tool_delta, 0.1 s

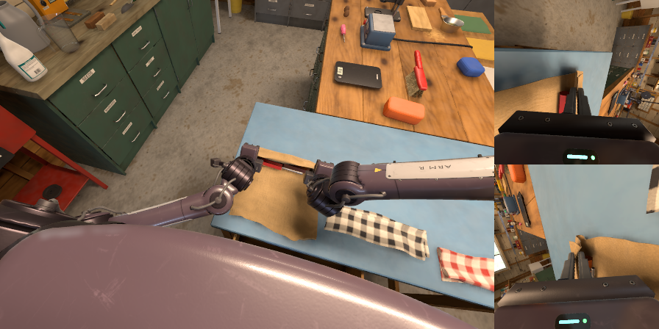R 232 584 329, 23 64 74, -19 77 -61, 7. L 23 586 392, 23 64 74, 19 -77 61, 3. Base. Camera 1517, 0 86 52, 100 0 0

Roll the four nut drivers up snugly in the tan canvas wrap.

R500506495502500500501 L499495494497499501505 B500500500
